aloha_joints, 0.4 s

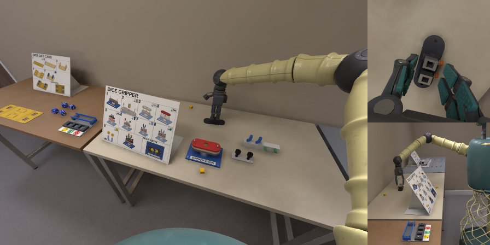R joints 114 24 50 82 -62 -67 -42, 864 -123 64, -1 0 -100, 100 -8 -1, 50. Torso joints 597. Base. Camera 135 7 605, 76 7 -65, 9 -100 0
[1.990, 0.427, 0.879, 1.436, -1.077, -1.169, -0.725, 0.45, 0.597, 0.000, 0.000, 0.000]

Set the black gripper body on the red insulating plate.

[1.971, 0.432, 0.887, 1.438, -1.098, -1.160, -0.719, 0.45, 0.599, 0.000, 0.000, 0.000]
